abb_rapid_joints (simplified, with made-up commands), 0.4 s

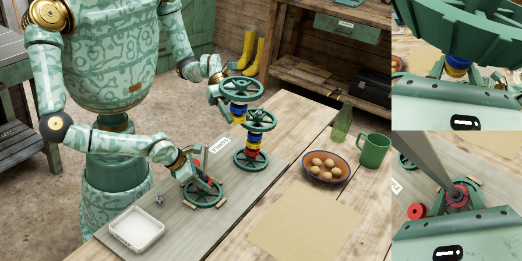R joints 43 29 -67 82 59 -40 8, 530 -62 74, 45 53 -72, 76 -65 0, 50. L joints 22 6 -28 111 23 -66 28, 558 44 283, 84 -38 -38, -42 -91 -1, 51. Torso joints 414. Base. Camera 1066 -805 939, -50 64 -59, 76 64 5
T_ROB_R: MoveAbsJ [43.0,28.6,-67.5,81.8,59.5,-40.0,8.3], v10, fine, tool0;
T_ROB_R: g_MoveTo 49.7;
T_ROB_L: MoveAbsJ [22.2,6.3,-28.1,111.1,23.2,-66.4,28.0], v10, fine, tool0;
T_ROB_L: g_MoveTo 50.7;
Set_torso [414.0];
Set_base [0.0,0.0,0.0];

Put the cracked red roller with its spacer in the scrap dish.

T_ROB_R: MoveAbsJ [46.6,32.3,-65.4,92.3,62.0,-50.0,16.8], v200, fine, tool0;
T_ROB_R: g_MoveTo 41.8;
T_ROB_L: MoveAbsJ [22.1,6.3,-28.1,111.4,23.1,-66.4,28.1], v10, fine, tool0;
T_ROB_L: g_MoveTo 40.9;
Set_base [-0.1,-0.1,0.0];
